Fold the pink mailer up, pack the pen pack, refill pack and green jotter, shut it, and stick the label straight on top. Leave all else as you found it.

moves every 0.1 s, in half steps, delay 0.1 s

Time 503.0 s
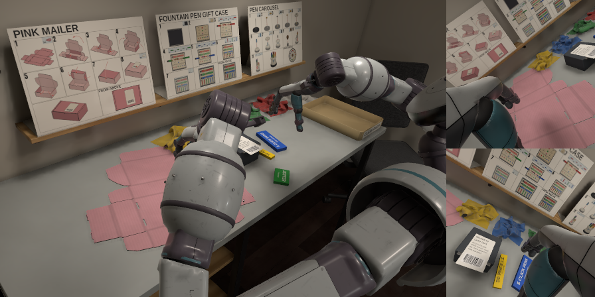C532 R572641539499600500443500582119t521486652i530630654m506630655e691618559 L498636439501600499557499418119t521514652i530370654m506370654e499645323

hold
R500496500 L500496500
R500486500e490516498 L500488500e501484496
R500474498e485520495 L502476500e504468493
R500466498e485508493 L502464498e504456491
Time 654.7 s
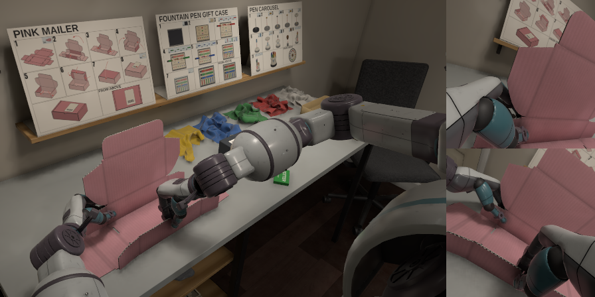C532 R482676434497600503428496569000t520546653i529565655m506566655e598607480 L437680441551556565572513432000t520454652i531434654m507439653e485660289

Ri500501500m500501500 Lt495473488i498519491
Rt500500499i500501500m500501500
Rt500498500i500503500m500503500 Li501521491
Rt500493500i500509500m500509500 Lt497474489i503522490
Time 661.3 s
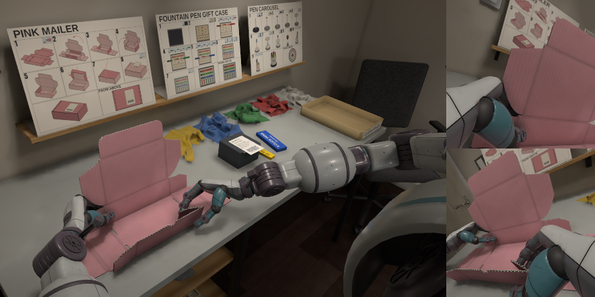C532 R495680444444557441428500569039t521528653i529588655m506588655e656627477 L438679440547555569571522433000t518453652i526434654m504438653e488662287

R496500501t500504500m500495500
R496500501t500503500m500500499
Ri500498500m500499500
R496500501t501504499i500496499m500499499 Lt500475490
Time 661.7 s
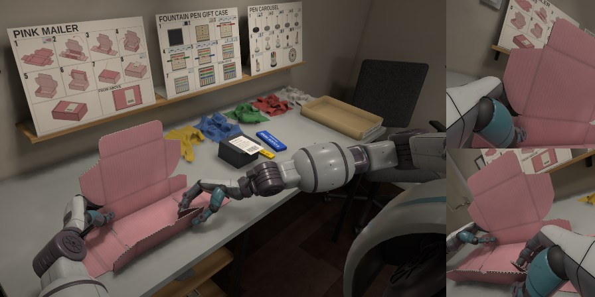C532 R494680445444557441428500569029t521536653i529588655m506582655e655627477 L438679440547555569571522433000t518453652i526434654m504438653e488662287

Ri500495499m500497500
Rt500504499
Rt500504499m500498500
Rt500505499i500498500m500498499
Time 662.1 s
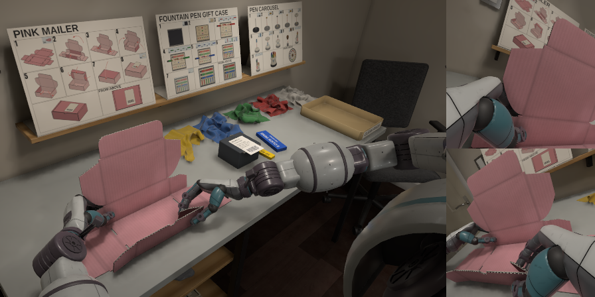C532 R494680445444557440427500569024t522538653i529583654m506580654e655627477 L438679440547555569571522433000t518453652i526434654m504438653e488662287

Rt501506499i500497500m500498499
Ri500496499m500497499
Rt501506498i500496499
Rt501507498i500496499m500497500
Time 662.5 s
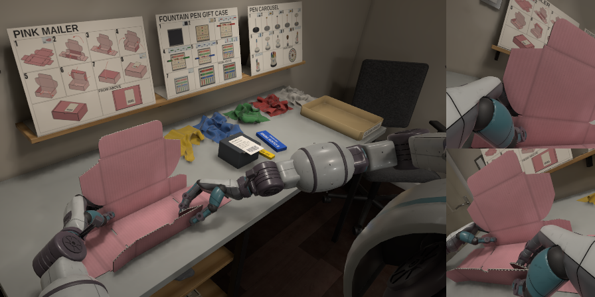C532 R494680445444557440427500569017t522542652i529580653m506578653e655627477 L438679440547555569571522433000t518453652i526434654m504438653e488662287

R497500504t501507498i500496499
Rt501506499m500498500
Rt501505499i500496500m500498500
Rt501503499i500498500
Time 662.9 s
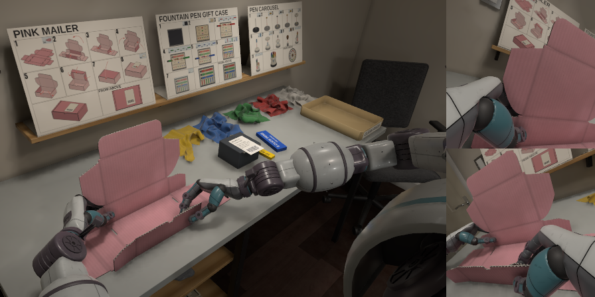C532 R494680445444557440427500569009t522546651i529577653m506575653e655627477 L438679440547555569571522433000t519453652i526434654m504438653e488662287

Rt500501500
Rt500497501i500502500
R500500502i500502501m500501500
R508502510t500499500i500501500m500501500
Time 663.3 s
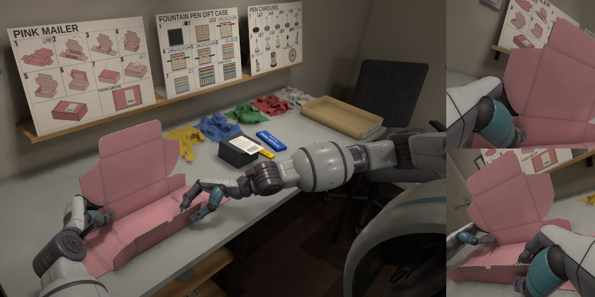C532 R494680445444557441427500569009t522546651i529576653m506574653e655627477 L438679440547555569571522433000t519453652i526433654m504438653e488662287

R518502522t500502499i500499500
R528502534t500502499
R536502542500500500500t500501499i500500499m500501500
R548502553i500501500
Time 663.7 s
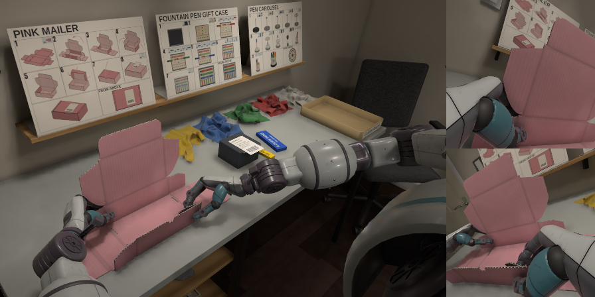C532 R498680450444557441427500569012t522545651i529577653m506575654e660622479 L438679440547555569571522434000t519453652i526433654m504438653e488662287

R554500562t500498500i500503500m500503500
R541498568t500492501i500507501m500508500
R521492568t500486502i500512501m500512501
R508490569t500483502i500514501m500513501
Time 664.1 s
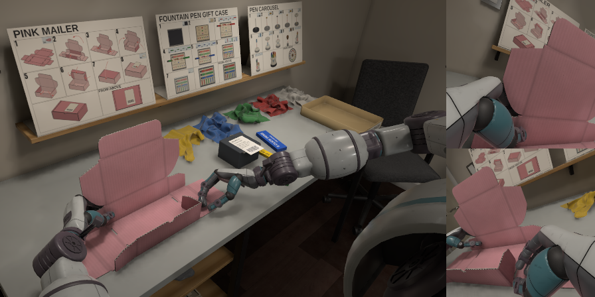C532 R507679464443557441427499569021t522540651i529582654m506581654e664608483 L438679440547555569571522434000t519453652i526434654m504438653e488662287

R500492569t500483502i500514501m500513501
R492490568
R488490567i500503500e454434523
R471496572t500497500e441448518
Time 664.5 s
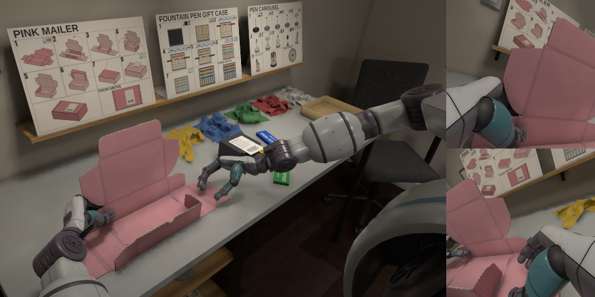C532 R507677478443557440427499569055t521522654i529598655m506596655e656592489 L438679440547555569571522434000t519453652i526433654m504438653e488662287

R452506574i500498500e415456517
R435506576500500500500e399462512
R432510574e397476505
R430510571500502500500e398486499 L502510500
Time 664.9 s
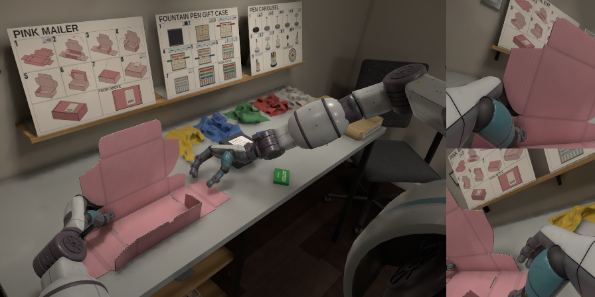C532 R498677492444557440427500568056t521520654i529596655m506596655e641585492 L438679440547555569571522434000t519453652i526433654m504439653e488662287

R433512568 L502512500
R433510547500502500500 L502514500
R432506521 L502516500
R439506487 L502516500498502502500
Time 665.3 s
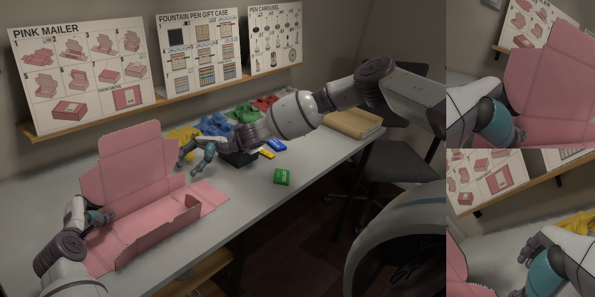C532 R484679506443556439427500568056t521520654i529596655m506596655e619583491 L438680441547555569571522434000t519453652i526433654m504439653e488662287

R450504463 L502516500497502504500
R485506454 L502516500495500505500
R521506457 L504516501495500505500
R537502461 L504514501
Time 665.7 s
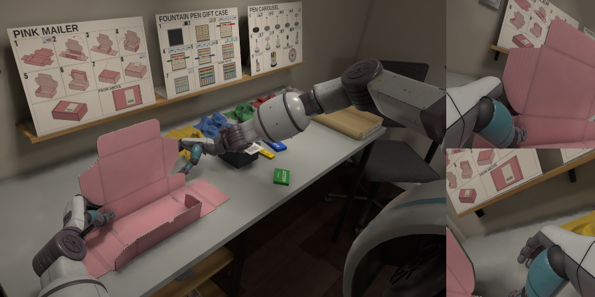C532 R474680500443556440427500568056t521520654i529596655m506596655e613586489 L437680441546557568571522433000t520453652i526433654m504439653e487662287

R534500456 L504514501495500503500t497476490m502509495
R525502450 L502514502495500505500
R515502446 L502514502495500505500
R501504445t500499499 L502514500495500505500
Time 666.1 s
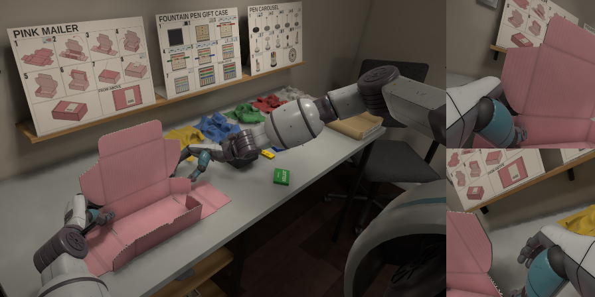C532 R482679491443556441428500569055t521521654i529596655m506596655e626590491 L438680441545560566570522432000t520453652i526433654m504438653e486661287

R489502447
R476502450 L502514502497500504500
R466500458t500498500
R455500470
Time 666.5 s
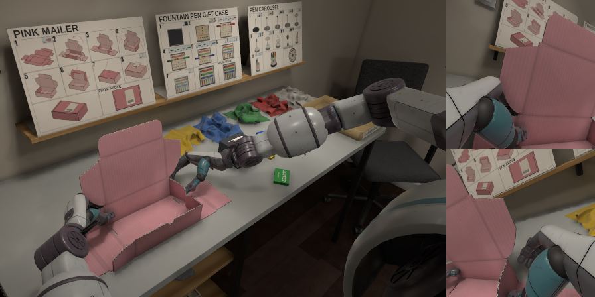C532 R480680479443556440428500569055t521520653i529596655m506596655e631598489 L438680440544561566570522432000t520453652i526433654m504438653e486660287

R450502484
R465502493
hold
Rt501500501
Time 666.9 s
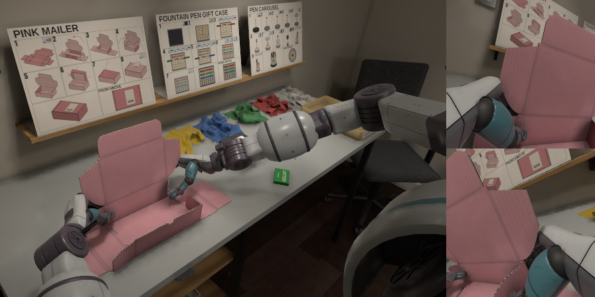C532 R471679474443556440427500569057t521518653i529596655m506596655e624601488 L437680441544561566570522432000t520453652i526433654m504438653e486660287

Rt501501501
hold
Lt496476490
R498504502
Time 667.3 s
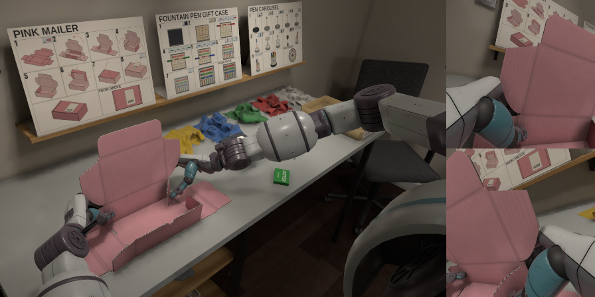C532 R471679474443556440428500569057t521519654i529596655m506596655e625601488 L438680441544561566570522432000t520452652i526433654m504438653e486660287

Rt501501500
R498504502
Rt500502500
hold
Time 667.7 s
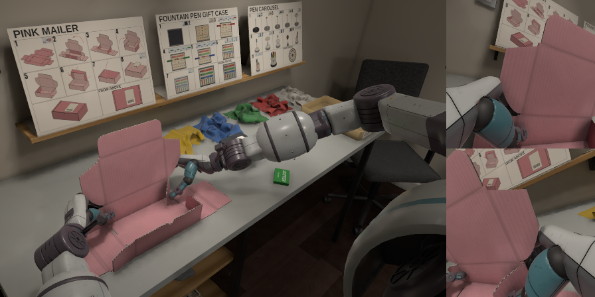C532 R471680474443556440428500569057t522519654i529596655m506596655e624602488 L438680441544561566570522432000t520452652i526433654m504438653e486660287

Rt500502499
hold
Ri500497500m500496500
Rt499500500i500493500m500493500 L502512500500502502500
Ri500490500m500490500 L502512500500502500500
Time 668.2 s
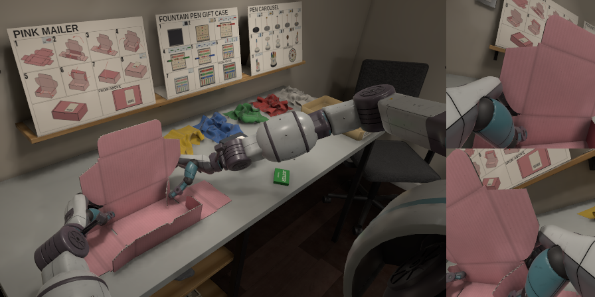C532 R471680474443556440428500569055t522520653i529595655m506596655e624602488 L438680441544561566570522432000t520452652i526433654m504438653e486660287

Ri500489500m500489500 L502512500502500498500
Ri500489500m500489500 L502510500502500498500
Ri500489500m500489500 L502510500502500498500
Ri500494500m500494500 L500510500502500498500
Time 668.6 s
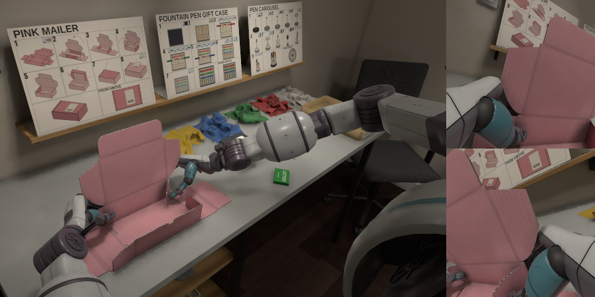C532 R471680474443556440428500569041t521519653i529581655m506581655e624602488 L438680440546559567570522433000t520452652i526433654m504438653e487661287

Ri500494500m500494500 L500508500505500497500
Rt500505500i500498499m500499499
Rt501508500i500497499m500499499
Rt501510499i500496499m500498499
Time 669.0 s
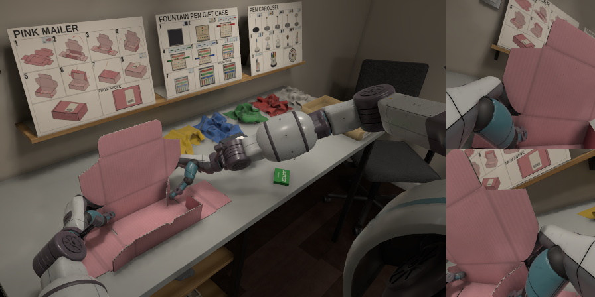C532 R471680474443556440428500569034t521520653i529574655m506574655e624602488 L438680441547556568571522433000t520452652i526433654m504438653e487662287

Rm500497499
Rt500506499i500496499m500496499
Rt500505500i500496499m500497500
Rt500506500i500495499m500497500
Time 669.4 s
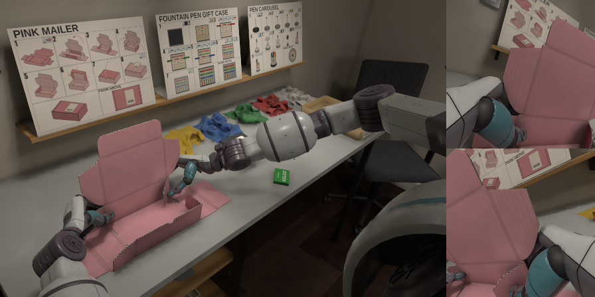C532 R471680475443556440428500569023t522528653i529571654m506572653e624602488 L438680441547556568571522433000t520452652i526433654m504438653e487662287

Rt500506499i500494499m500497500
Rt500507499i500493499m500496500
Rt500508498i500492498m500496499
Rt501508499i500492498m500496499
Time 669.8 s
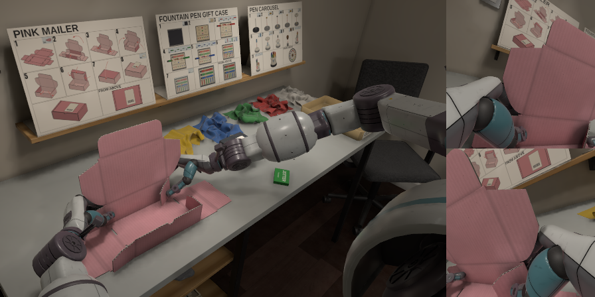C532 R471680475443556440428500569015t522533652i529568654m506568653e624602488 L438680441547556568571522433000t520453652i526433654m504438653e487662287

Rt501508499i500492498m500496500
Rt500508499i500492498m500497500
Rt500508498i500491497m500496499
Rt500505499i500493498m500497499 L500508500
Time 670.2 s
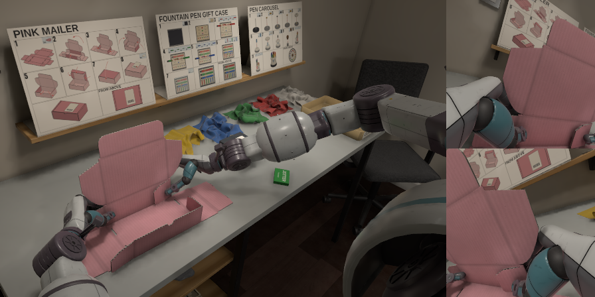C532 R471680475443556440428500569004t522539652i530563654m506563653e624602488 L438680441547556568571522433000t520453652i526433654m504438653e487662287

Rm500498500
Rt500503500i499495499
R498502500t500503500m500500501
Rt500502500i500497499m500501501
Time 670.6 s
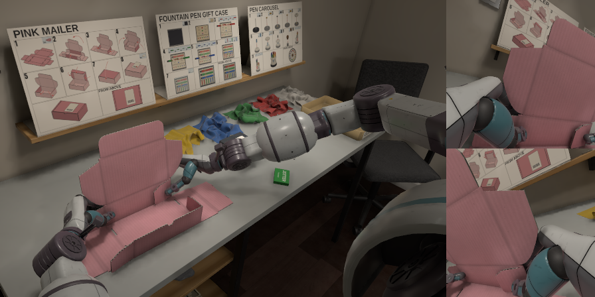C532 R471680475443556440428500569003t522538653i529562654m506561653e624602488 L438680440547556568571522433000t520453652i526433654m504438653e487662287

Rt500501500
Rt499500500i500498499
R505502505t499500500i500499500
R520502521t500501500
R532502533t500500499i500499500
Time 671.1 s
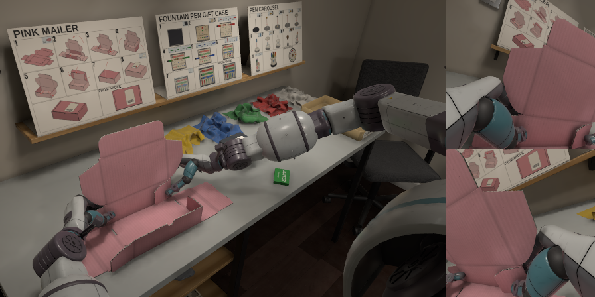C532 R473680476443556440428500569005t522537653i530563655m506561654e625600488 L438680440547556568571522433000t520452652i526433654m504438653e487662287

R537500538t500500499i500500499m500501500
R543492538502500498500t500499500m500502500
R557478540505500495500t500498501i500503500m500503500
R567464540508498493500t500498501i500508501m500507501
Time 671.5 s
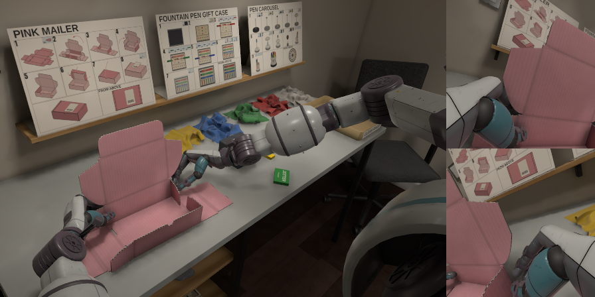C532 R483678485443558441428499569007t522536653i530563654m506563654e632592491 L438680441547556568571522433000t520453652i526433654m504438653e487662287

R573458540508498489500t500500501i500510501m500510501 L500504500
R577456541509500488500t500501500i500508500m500509500
R577452541510500490500t500503500m500506500 L500502500e497496495
R578454539510498490500 L500500500
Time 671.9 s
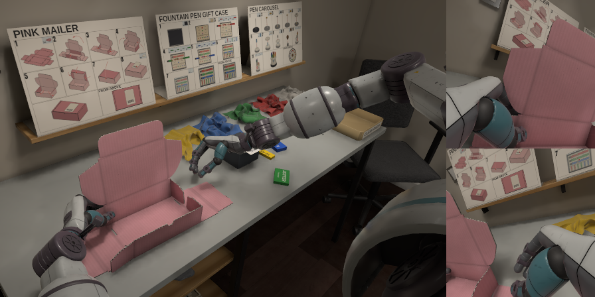C532 R498670493447565445428499570017t522536653i530573654m506573654e640578493 L438680441547556568571522433000t519453652i526433654m504438653e487662287

R578454539511498488500t500503500i500501500 L500500500
R563462531508498489500t500503500
R531480517t500503500
Rt500503500
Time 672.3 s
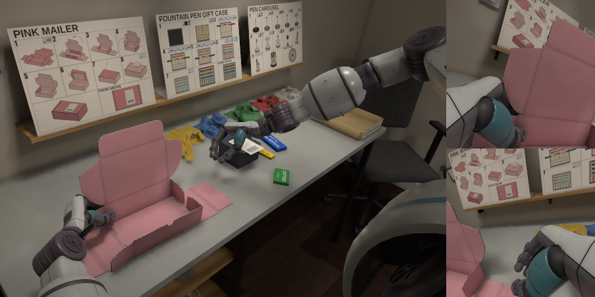C532 R513661500451571450428499569015t522539653i530574654m506574654e650560492 L438679440547556568571522433000t519453652i526433654m504438653e487661287

hold
hold
hold
hold
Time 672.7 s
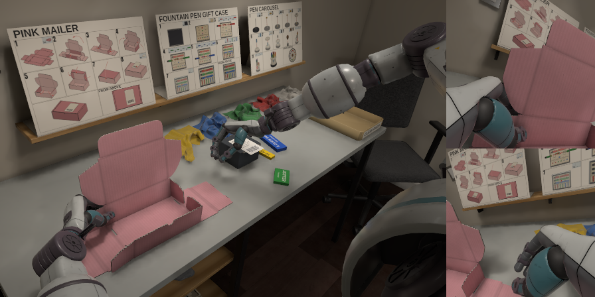C532 R513661501452572450427500569012t522542653i530574654m506574654e649557492 L438680441547556568571522433000t519453652i526433654m504438653e487661287

R500498498
R500498498
hold
hold
R508500489500504500500 L505486497511500506500
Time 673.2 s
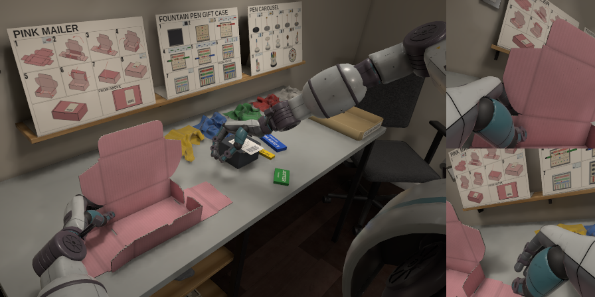C532 R513661500452572450427500569012t522542653i530574654m506574654e649557492 L438680441547556568571522433000t519453652i526433654m504438653e487661287

R517500479500508500500 L508470493518500510500
R522502474500510500500 L508458491515500505500
R519500475500508500500 L506448493511500498500
R513500486500504500500 L504450493507500495500
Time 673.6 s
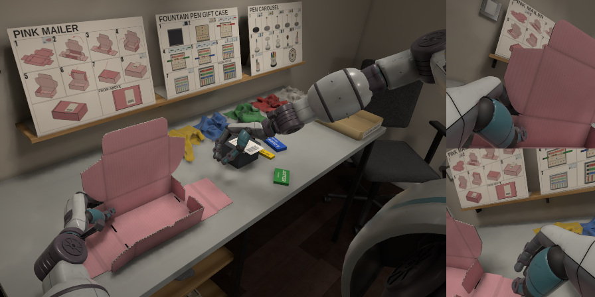C532 R515661497450572452431500572012t522542653i530574654m506574654e657562491 L439674440545552573570530435000t519453652i526433654m504438653e489663285

L504454491506500493500
R498502500 L504458491506500493500
L504466491505500495500
L503480495
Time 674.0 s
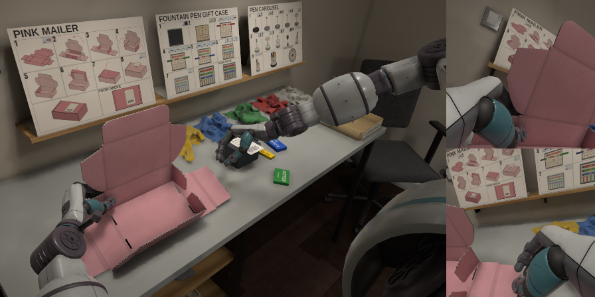C532 R517661495449572453432500573012t522542653i530574654m506574654e661565490 L440663438547547575571530436000t519453652i526433654m504438653e488662282

hold
L500500500502500498500
hold
L500500500
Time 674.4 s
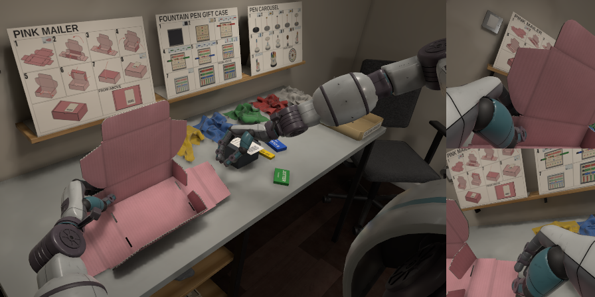C532 R517661495449572453432500573012t522542653i530574654m506574654e661565490 L440661437547546575572530437000t519453652i526434654m504438653e488661281

R500504502
R489528512497496504500
R479554524492494507500 Lt497477491m503511494
R476568528492494507500
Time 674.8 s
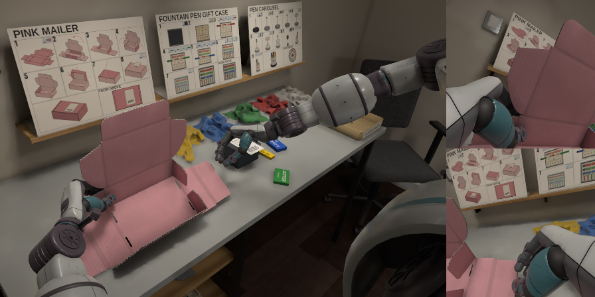C532 R516663496449571452431499573012t522542653i530574654m506574654e659566491 L440660437547546575572530437000t519453652i526434654m504438653e488661281

R479568524492494509500
R486564509492496511500 Lm500514492
R491554496492500511500
R485532483492502507500 Li503520491m499515491
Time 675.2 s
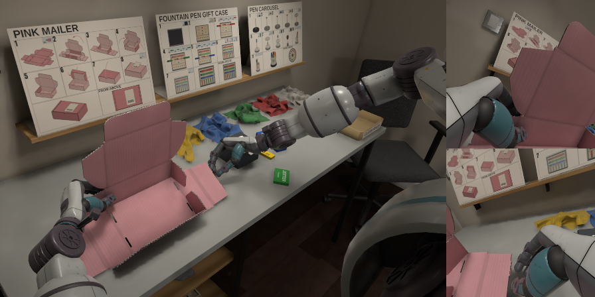C532 R511679500447564444428500569012t522542653i530574654m506574654e648579492 L440661437547546575572530437000t519454652i526435653m509438653e488661281

R475512472495502505500 Lt498474490i502518492m498516490
R466502466497500504500
R470502467497500504500 L500502500502500500500i503519491m501512493
R481498482 Li502518491m502510494
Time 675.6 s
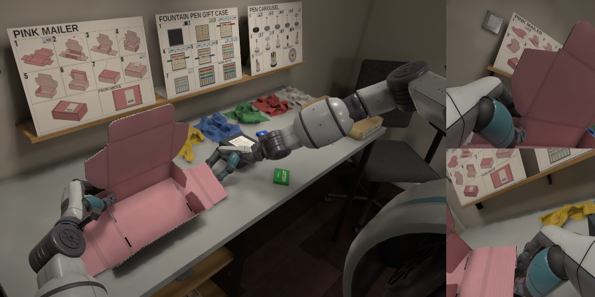C532 R506682495445560442428500569012t522542653i530574654m506574654e646584492 L440661437547545575572530437000t518454652i527435654m505438653e488661281

R497502495 Lt500474490i499515493m501512493
Li496508496m500515490
R500500500 Lt501474490i498510496m501514492
Li500514494m503511494
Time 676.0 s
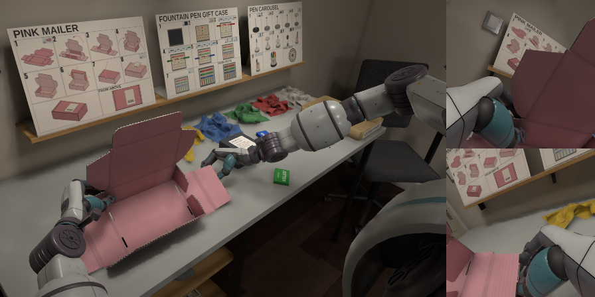C532 R504682492444559442428500569012t521542653i530574654m506574654e646587491 L440661437547545576572530437000t516454652i530436653m504437653e488662281

hold
R500498498 L500502500
R503492495 L499512504500500502500t502474490i498513494m502513492
R504486489498500502500 L496524507497500504500
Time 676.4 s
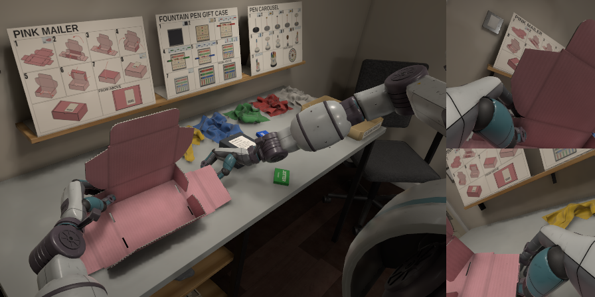C532 R504681492444559442428500569012t521542653i530574654m506574654e646587491 L440661437547545576572530437000t517454652i532435654m506437654e488662281

R505484485 L496540511495500505500t502475490m500516490
R506486483 L495552513494500507500t502474490m497518488
R507488485 L496556511494500507500m498517489
R508488483 L496552507494500507500i498514494m501512493
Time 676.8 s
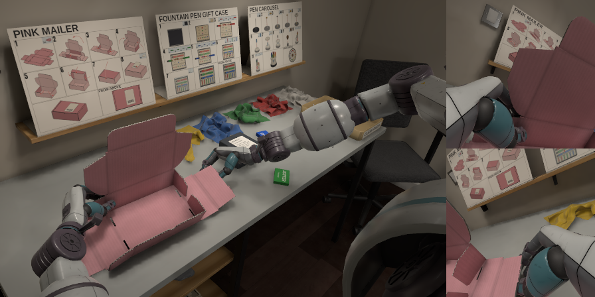C532 R505678489443558441428500569012t521542653i530574654m506574654e649586491 L439669439546549574571530436000t518454653i532434654m506438653e489663284

R508488481 L498540502494498507500i498515493m502510494
R508490479 L498530500497498505500
R508490481500500502500 L498524500i498516493m503509495
R506494481 L500522500497500504500t502474489m502510494
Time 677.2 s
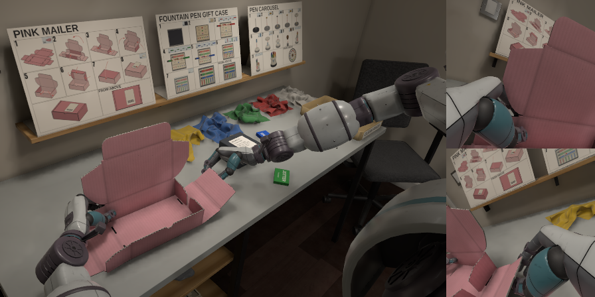C532 R507675485443558441428500569012t522542653i530575654m506574654e655588490 L438679440544553572570531435000t520454653i532434654m505438653e491665287

R502496490
Lm501512493
hold
hold
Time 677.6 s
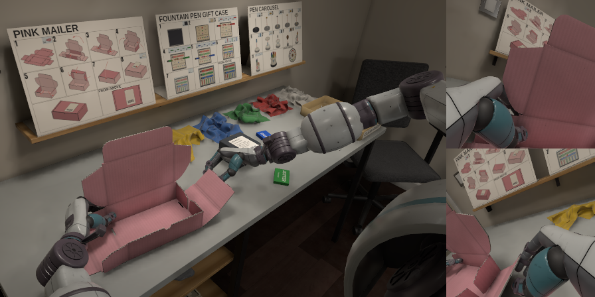C532 R508675483443557441428500570012t522542653i530575655m506574654e656589490 L439680440544554572569530435000t521453652i532433654m505438653e491665287

R500500500i500499500 Lt501475490m503510494
Rt500499500
R502498490504498503500t500496500i500503500m500504500 L500510502
R505496477511496508500t500492500i499508500m500508500 Lm502513492
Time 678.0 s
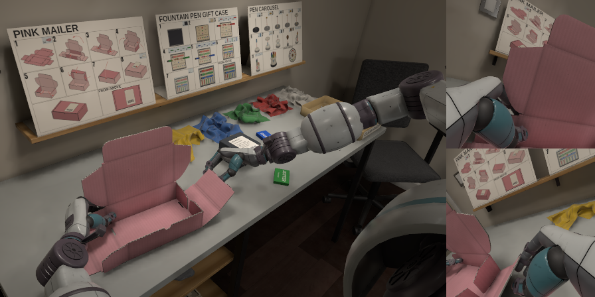C532 R508675483443557441428500570013t522542653i530575655m506574654e656589490 L438680440544554572569530434000t521453652i532433654m505437653e491665287

R508494469514496513500t500490500i499513500m500510500 L500508502498498500500
R511494468514496513500t500489500i500516499m500511500 L500506502496498499500m499515491e491492496
R510492469516496513500t500489500i500517499m500511500 L499504504m496518488e490492498
R509492467515496515500t500489500i501516499m500511500 L500504502498500500500
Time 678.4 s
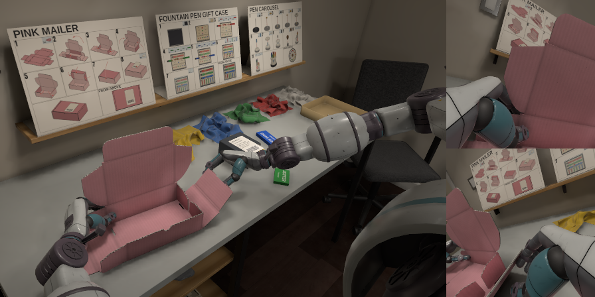C532 R510673476440558445426486566039t521530653i529591654m506587654e668604484 L438680440544555571569529434000t523453652i532433654m510437654e489663286

R511494468515496515500t500492500i501512499 L500506502498498498500m499516490
R511494468517494516500t500495500 L500506502498498500500m500514492
R510494461521490519500i501502500
R505494466525484519500i501498501
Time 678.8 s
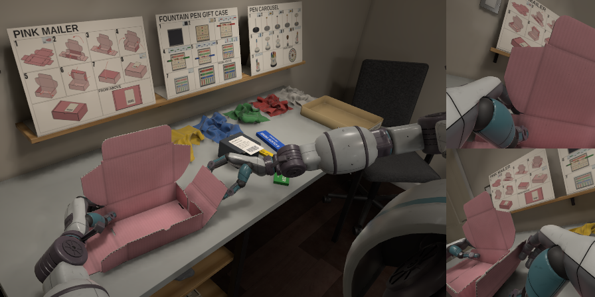C532 R512672471436559450426472562059t521521653i529605653m506596654e674614478 L438680440545555570570527434000t523453652i532433654m507438653e489663287

R498494479525480515500i501496501 Lm496518488
R494496491524478513500i500495501
R491498492524478513500i500495501
R493498492526478512500i500496501 Lm500515491
